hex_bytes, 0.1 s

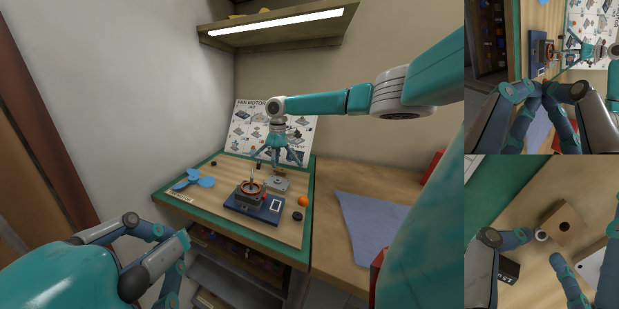R 172 280 547, 6 100 -2, -46 1 -89, 28, tips 0 -21 123, 92 0 113, 0 21 123, -97 0 108. L -64 152 108, 22 46 86, -54 -67 50, 3, tips 0 8 122, 7 0 122, 0 -8 123, -7 0 122. Base. Head -44 24. Camera 1229, 0 41 91, 100 0 0

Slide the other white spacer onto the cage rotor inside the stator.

7FB80183F800800800C618008008007F280080B800800800800800800800800800800800800FFF800800800800800800800800800800800800800800800800800
